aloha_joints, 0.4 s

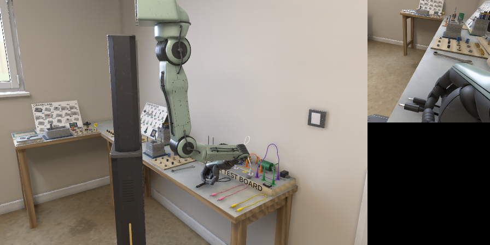R joints -17 1 81 37 -108 -82, 275 179 16, -44 -18 -88, -37 93 0, 0, tips 24 46 129, 26 63 132, 8 52 82, -14 48 73. Torso joints 799. Base. Camera -58 -1091 671, 16 96 -23, 99 -16 0
[-0.304, 0.012, 1.407, 0.643, -1.886, -1.428, 0.00, 0.024, 0.046, 0.129, 0.026, 0.063, 0.132, 0.008, 0.052, 0.082, -0.014, 0.048, 0.073, 0.799, 0.000, 0.000, 0.000]

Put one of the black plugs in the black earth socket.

[-0.366, -0.058, 1.643, 0.649, -1.843, -1.357, 0.00, 0.027, 0.073, 0.112, 0.031, 0.039, 0.113, 0.008, 0.053, 0.077, -0.014, 0.050, 0.069, 0.799, 0.000, 0.000, 0.000]
